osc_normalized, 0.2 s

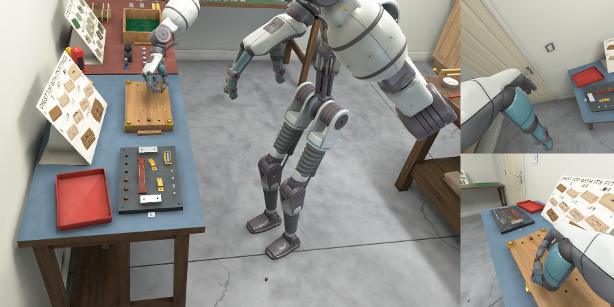R 547 -375 902, -16 46 -87, 94 34 1, 1, tips 24 41 134, 27 71 136, 9 55 82. L 646 427 1415, 0 0 -100, -100 0 0, 119, tips 21 14 152, 30 -130 154, 6 -130 154. Base. Camera 1181 1108 1906, -45 -63 -64, -86 51 10

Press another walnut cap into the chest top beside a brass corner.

[0.005, -0.001, 0.009, -0.186, -0.051, -0.015, 0.99, 0.000, 0.000, 0.000, 0.000, 0.000, 0.000, 0.000, 0.000, 0.000, 0.000, 0.000, 0.000, 0.000, 0.000, 0.000, -1.00, 0.000, 0.000, 0.000, 0.000, 0.000, 0.000, 0.000, 0.000, 0.000, 0.000, 0.000, 0.000]
